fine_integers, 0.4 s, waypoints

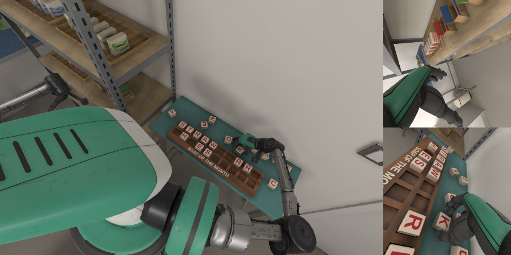R 450 -335 33, 2 1 -100, 45 89 1, 46, tips 15 16 125, 24 77 126, 7 77 125, -10 41 66, -21 39 60. L 266 546 220, -43 57 -70, -90 -35 27, 96, tips 15 12 123, 21 -106 124, 4 -106 125, -13 -107 122, -28 -104 102. Base. Camera -17 -186 879, 50 14 -85, 35 -94 5
45027,-33489,3259,7226,30410,150,4596,1503,1597,12458,2398,7650,12554,665,7736,12510,-974,4053,6573,-2143,3910,5978,26569,54607,21992,-21517,16549,11089,9600,1506,1203,12307,2109,-10567,12423,400,-10620,12530,-1254,-10690,12154,-2813,-10437,10222,0,0,0

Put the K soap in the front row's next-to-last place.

45068,-33451,2865,7224,30406,145,3266,1511,2240,12459,2398,6764,12554,664,6975,12510,-975,4056,6588,-2084,3897,5928,26569,54593,21990,-21516,16551,11092,9600,1506,1203,12307,2109,-10567,12423,400,-10620,12530,-1254,-10690,12154,-2814,-10437,10222,6,2,0
